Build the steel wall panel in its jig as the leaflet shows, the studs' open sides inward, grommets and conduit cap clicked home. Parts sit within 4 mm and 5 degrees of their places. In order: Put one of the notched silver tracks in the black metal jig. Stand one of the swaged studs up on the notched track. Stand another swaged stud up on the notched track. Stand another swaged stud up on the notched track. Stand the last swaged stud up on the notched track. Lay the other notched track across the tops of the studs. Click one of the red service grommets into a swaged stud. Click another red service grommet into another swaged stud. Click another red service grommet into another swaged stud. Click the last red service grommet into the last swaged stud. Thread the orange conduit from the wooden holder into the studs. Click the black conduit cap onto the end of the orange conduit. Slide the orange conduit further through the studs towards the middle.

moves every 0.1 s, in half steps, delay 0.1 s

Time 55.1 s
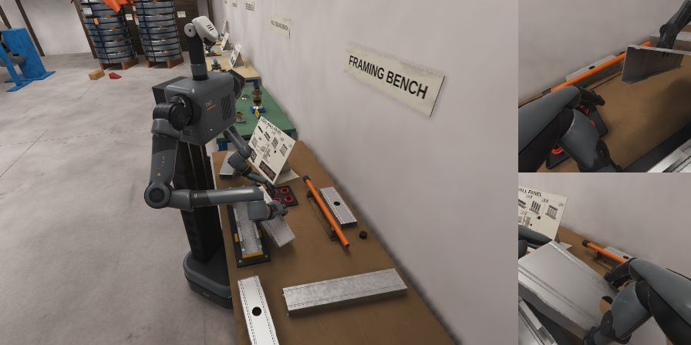C535 R504706467483587546586491551083t517498624i528598626m506597625r483598621e406649435 L494718513505595469400503492096t517518620i530389621m506388622r482388618e443657612

R473464499534502512500i499478502r499493501
R470462504534502512500i499477502r499493501
R465464506533504514500i499477502r499493501
R460470510533504514500i499477502r499493501
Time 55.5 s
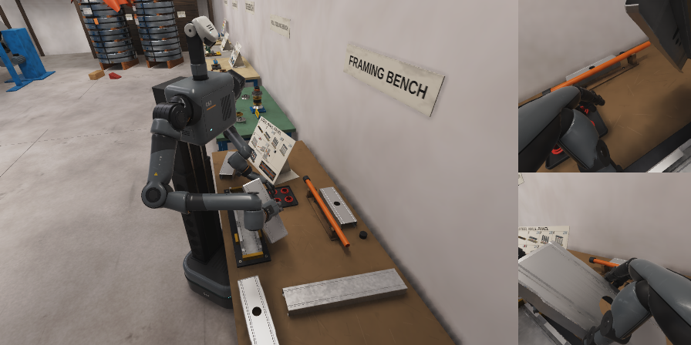C535 R498698468477571566588486546083t517498624i528598626m506598625r483598621e403649436 L494718512505595469400503492096t517518620i530389621m506388622r482388618e443657612

R459474512532506516500i499477502r499493501
R460478510533508518500i499478502r499493501
R462482506531508517500i499478502r499493501
R466488504531506517500i499478502r499493501
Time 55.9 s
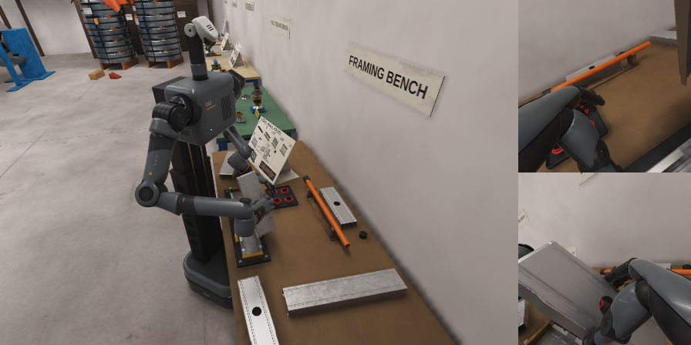C535 R489691471474550583591486538083t517498624i528598626m506598625r483598621e397649438 L494718512505595469400503492096t517518620i530389621m506388622r482388618e443657612

R470494501531506517500i499477502r499493501
R475498500532506516500i499477502r499493501
R477500496532506516500i499477503m500483500r499493501
R481500494532506516500i499478503r499493501
